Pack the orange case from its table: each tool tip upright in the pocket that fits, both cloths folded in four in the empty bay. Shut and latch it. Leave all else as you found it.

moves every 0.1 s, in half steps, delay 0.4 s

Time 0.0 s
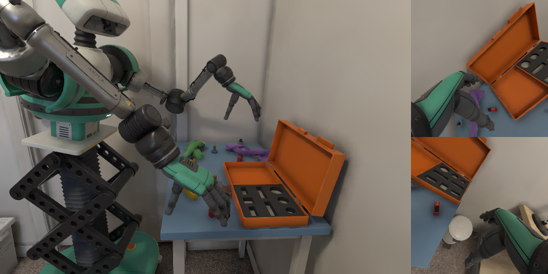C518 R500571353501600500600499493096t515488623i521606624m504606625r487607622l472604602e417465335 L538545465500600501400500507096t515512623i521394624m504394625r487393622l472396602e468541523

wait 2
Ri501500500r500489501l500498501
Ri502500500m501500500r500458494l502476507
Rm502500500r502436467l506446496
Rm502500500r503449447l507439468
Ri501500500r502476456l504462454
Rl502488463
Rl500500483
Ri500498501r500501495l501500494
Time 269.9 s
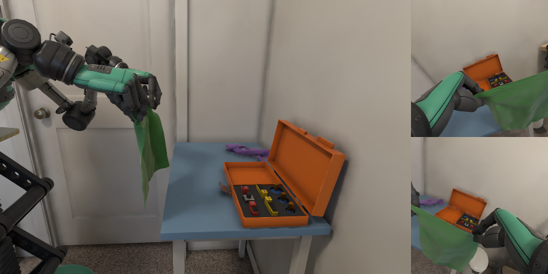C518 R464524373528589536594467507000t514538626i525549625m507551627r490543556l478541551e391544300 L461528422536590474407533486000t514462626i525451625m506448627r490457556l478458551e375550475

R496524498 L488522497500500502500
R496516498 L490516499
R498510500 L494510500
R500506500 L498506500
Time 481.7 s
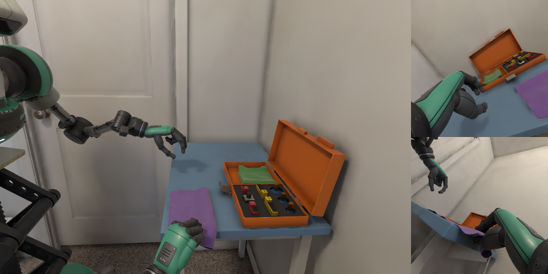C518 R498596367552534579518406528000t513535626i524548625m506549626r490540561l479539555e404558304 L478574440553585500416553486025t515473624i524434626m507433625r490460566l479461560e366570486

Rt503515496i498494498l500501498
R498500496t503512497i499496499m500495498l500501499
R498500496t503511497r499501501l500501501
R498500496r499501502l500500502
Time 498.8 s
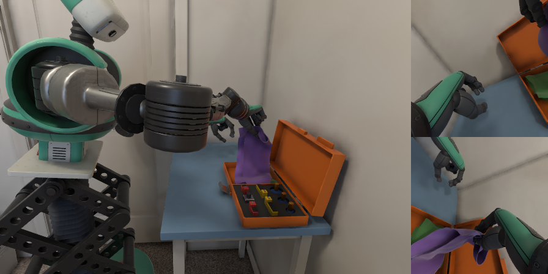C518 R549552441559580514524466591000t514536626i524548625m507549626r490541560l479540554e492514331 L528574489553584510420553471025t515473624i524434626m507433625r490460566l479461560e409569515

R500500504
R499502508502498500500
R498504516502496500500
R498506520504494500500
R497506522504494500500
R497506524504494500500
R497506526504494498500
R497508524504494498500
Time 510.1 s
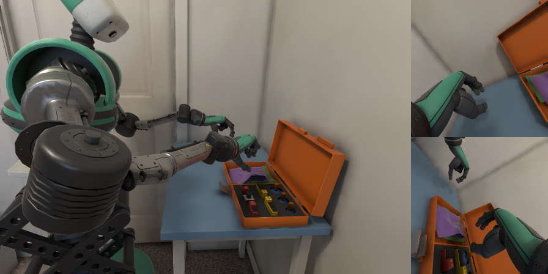C518 R539568415558576530527448581040t515519624i524574626m506575625r490540566l479539560e467527307 L528574489553584510420553471025t515473624i524434626m507433625r490460566l479461560e409570515

R515460478507528513500
R515460478507528511500
R517462480507526511500
R519462478507526511500
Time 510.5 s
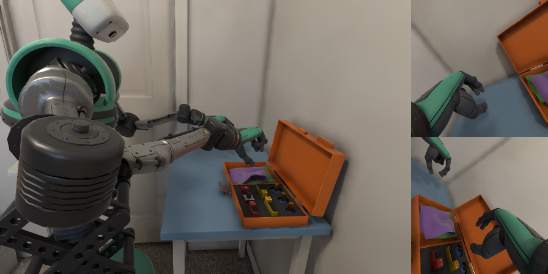C518 R542560410556580523546447571042t515518624i524575626m506575625r490540566l479539560e466524306 L528574489553584510420553471025t515473624i524434626m507433625r490460566l479461560e409570515

R525462479507526513500
R533462480505526513500
R540464483505526513500
R546464483507526511500
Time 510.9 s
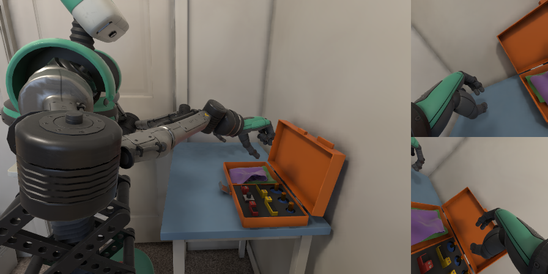C518 R546552405552584517564449557042t515518624i524575626m506575625r490540566l479539560e467522306 L528574489553584510420553471025t515473624i524434626m507433625r490460566l479461560e409570515

R548462484507526511500
R548462484505526513500
R550464486505526511500e538502535
R550470488505524509500
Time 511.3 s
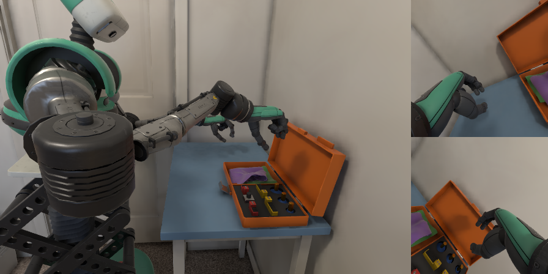C518 R552544400546588511578454541042t515518624i524575626m506575625r490540566l479539560e471523309 L528574489553584510420553471025t515473624i524434626m507433625r490460566l479461560e409570515

R546478489503516506500
R543490493502510504500
R541496495
R536500498
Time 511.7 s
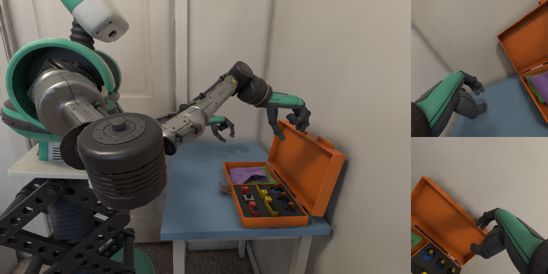C518 R563537397540592507589460523042t515518624i524575626m506575625r490540566l479539560e479525316 L528574489553584510420553471025t515473624i524434626m507433625r490460566l479461560e409570515

R526502499
R516502500
R508500499
hold
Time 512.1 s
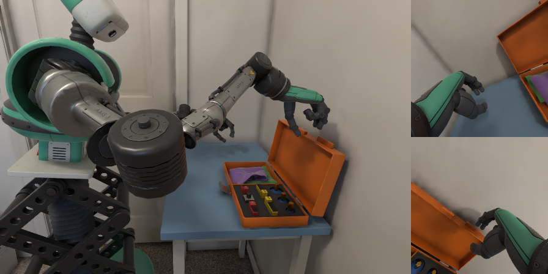C518 R572534395536593505592463514042t515518624i524575626m506575625r490540566l479539560e484525322 L528574489553584510420553471025t515473624i524434626m507433625r490460566l479461560e409569515

hold
hold
R504504500
R508508501
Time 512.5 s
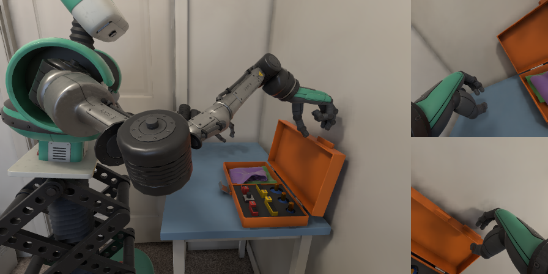C518 R576534395537593505592463515042t515518624i524575626m506575625r490540566l479539560e486526324 L528574489553584510420553471025t515473624i524434626m507433625r490460566l479461560e409569515

R512512501
R516516502
R518520502
R516520502
R510518501
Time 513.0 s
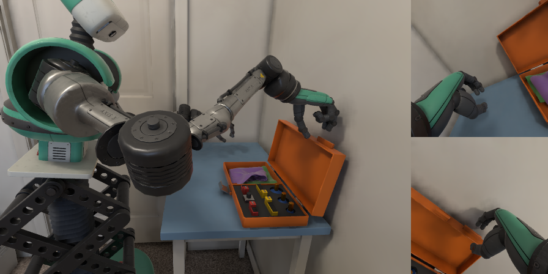C518 R578536395537593505592463514042t515518624i524575626m506575625r490540566l479539560e486526325 L528574489553584510420553471025t515473624i524434626m507433625r490460566l479461560e409569515

R506516499
R502516500
R500518500
R502520500
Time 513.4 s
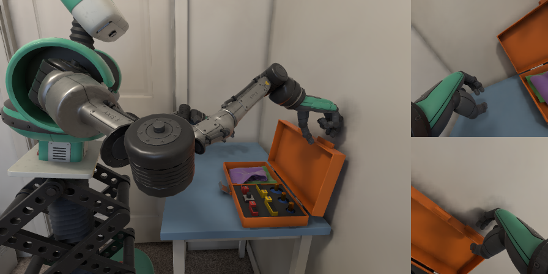C518 R581540395537593505592463514042t515518624i524575626m506575625r490540566l479539560e487528326 L528574489553584510420553471025t515473624i524434626m507433625r490460566l479461560e409569515

R502516500
R500512500m500501500
R500510500
Rm500501500
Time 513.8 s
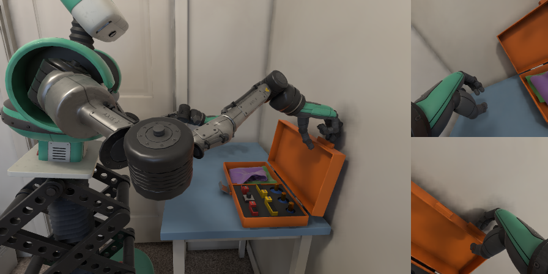C518 R582544395537593505592463515042t515518624i524575626m506575625r490540566l479539560e487529326 L528574489553584510420553471025t515473624i524434626m507433625r490460566l479461560e409569515

hold
hold
Rm500501500
hold
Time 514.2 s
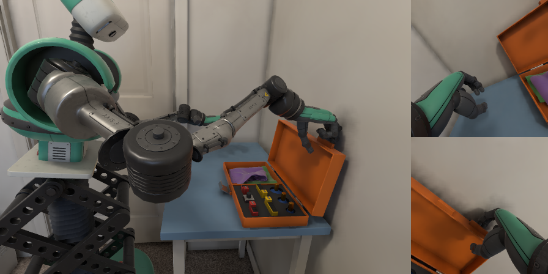C518 R582546395537593505591462514042t515518624i524575626m506575625r490540566l479539560e486530326 L528574489553584510420553471025t515473624i524434626m507433625r490460566l479461560e409569515

R500500500500500502500
R496498500500500504500
R490496499499500506500
R486494498499498508500
R484494498499498508500i499499500
R482494498499498508500
R482494498499498510500m500498500
R484494498499498512500i500498499
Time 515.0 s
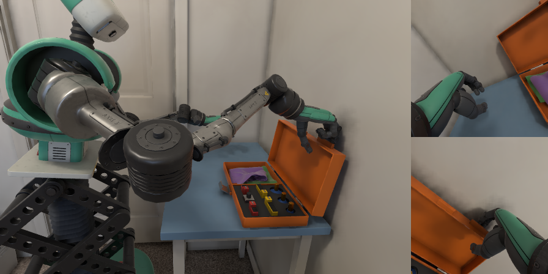C518 R581546395535594505592465515043t515518624i524576626m507576625r490540566l479539560e486530326 L528574489553584510420553471025t515473624i524434626m507433625r490460566l479461560e409569515

R484494498499498512500
R482496498497500512500m499497500
R482496498496500514500i500498500
R484496498498498514500
